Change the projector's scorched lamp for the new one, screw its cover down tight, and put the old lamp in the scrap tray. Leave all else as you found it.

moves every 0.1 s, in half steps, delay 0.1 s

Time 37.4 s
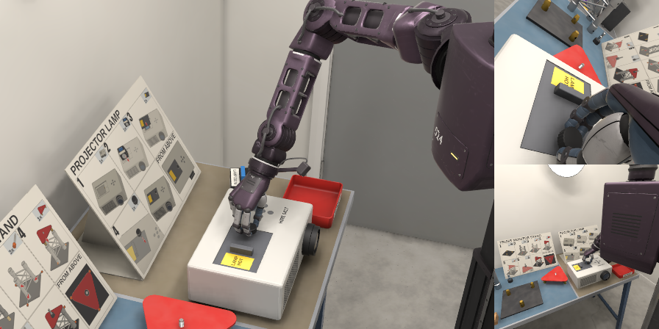C535 R504754554500600500447500415018t513524604i521555605m505554605r492534550l482534545e543656602

R500498496500390500500t499512497i499495499m501495498r500501498l500501498
R500500496502392499500t499511497i499496499
R500498496500390500500t500514496i499494498m500493497
R500498496500390500500t501517495i498493498m500492497r499501499l500501500
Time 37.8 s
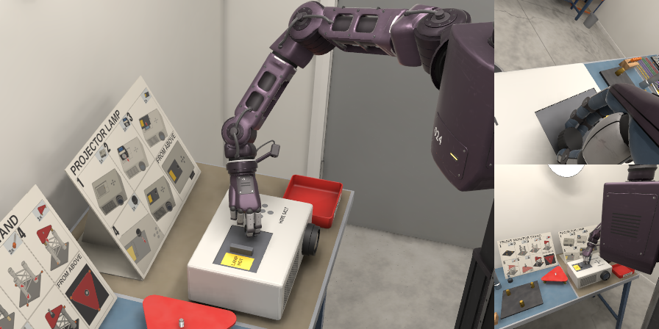C535 R504754554499600500535500406019t512523604i520555605m505555605r492535548l482535543e533660592

R500500496502388499500t502519494i498492498m500491497
R500498496502390499500t502521493i498491497m500490496
R502498495502392499500i499490497r500501499
R503500497500390500500e458496437
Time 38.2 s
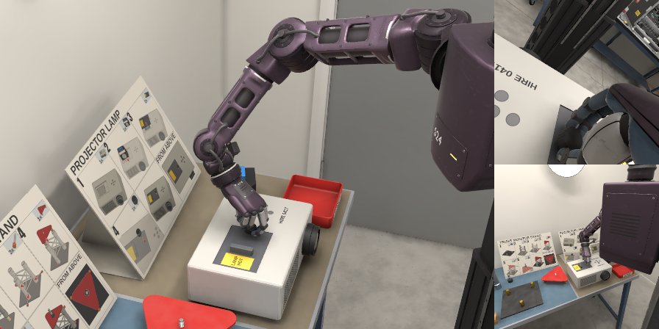C535 R504754554500600500592500461018t513524604i520555605m505555605r491536547l482535543e523662579

R503498497500388500500i499491497
R503498497501388502500
R503500497501390502500t501519493m500491496
R504498498502390499500
